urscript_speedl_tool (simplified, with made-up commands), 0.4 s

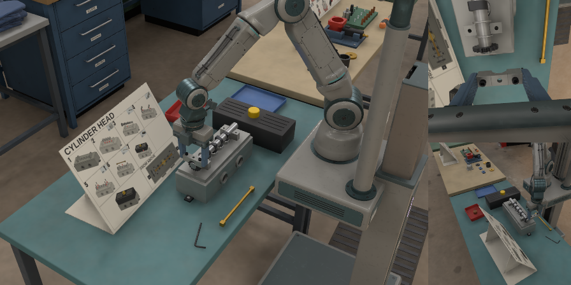R -62 960 1158, -1 100 0, 84 0 -55, 67. Camera 1144, 0 61 79, 100 0 0

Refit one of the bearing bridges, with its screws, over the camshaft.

speedl(in_tool([0.137, -0.048, -0.004, 0.00, 0.00, 0.00]), a=5)
rq_move(122)
